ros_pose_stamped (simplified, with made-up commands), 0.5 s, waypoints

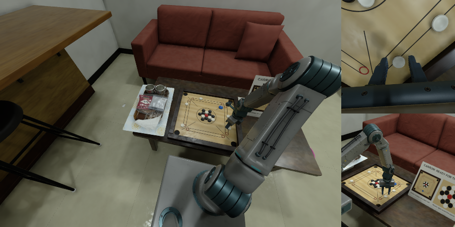R 497 -140 528, 0 0 -100, 74 -67 0, 38. Base. Camera -6 167 1265, 56 13 -82, 23 -97 0
pose: {position: {x: 0.4973, y: -0.1401, z: 0.5276}, orientation: {x: -0.913, y: -0.407, z: 0.001, w: 0.001}}
gripper: {position: 0.0380}
base: {forward: 0.0000, left: 0.0000, turn_left: 0.000}

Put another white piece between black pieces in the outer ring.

pose: {position: {x: 0.4973, y: -0.1406, z: 0.5116}, orientation: {x: -0.913, y: -0.408, z: 0.002, w: 0.000}}
